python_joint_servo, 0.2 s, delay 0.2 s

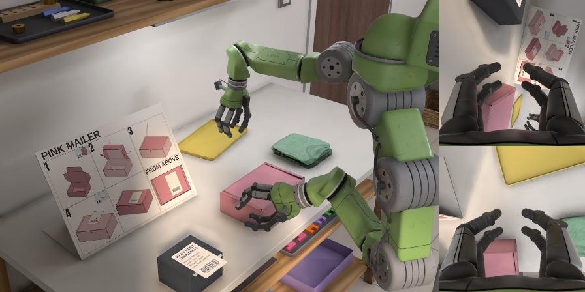R joints -7 47 34 8 151 100 -109, 704 -119 139, 11 4 -99, -8 -100 -4, 33, tips 19 -25 147, 18 25 146, -18 25 147, -18 -25 146. L joints -37 -48 28 113 -34 -75 -90, 413 179 114, 82 30 -49, 46 15 87, 36, tips 18 26 147, 18 -26 147, -18 -26 146, -18 26 146. Torso joints 731. Base. Camera -324 1179 993, 56 -67 -48, -77 -64 0
right.servo_j([-0.115, 0.820, 0.590, 0.146, 2.632, 1.737, -1.909])
right.gripper.move(0.033)
right.move_thumb(0.019, -0.025, 0.147)
right.move_index(0.018, 0.025, 0.146)
right.move_middle(-0.018, 0.025, 0.147)
right.move_ring(-0.018, -0.025, 0.146)
left.servo_j([-0.645, -0.844, 0.494, 1.979, -0.597, -1.308, -1.576])
left.gripper.move(0.036)
left.move_thumb(0.018, 0.026, 0.147)
left.move_index(0.018, -0.026, 0.147)
left.move_middle(-0.018, -0.026, 0.146)
left.move_ring(-0.018, 0.026, 0.146)
torso.move(0.731)
base.move(0.000, 0.000, 0.000)

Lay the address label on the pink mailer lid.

right.servo_j([-0.088, 0.853, 0.503, 0.264, 2.590, 1.807, -2.229])
right.move_middle(-0.018, 0.026, 0.147)
right.move_ring(-0.018, -0.026, 0.146)
left.servo_j([-0.681, -0.877, 0.464, 1.898, -0.868, -1.252, -1.326])
left.gripper.move(0.037)
left.move_index(0.018, -0.026, 0.146)
left.move_ring(-0.018, 0.027, 0.147)
torso.move(0.728)
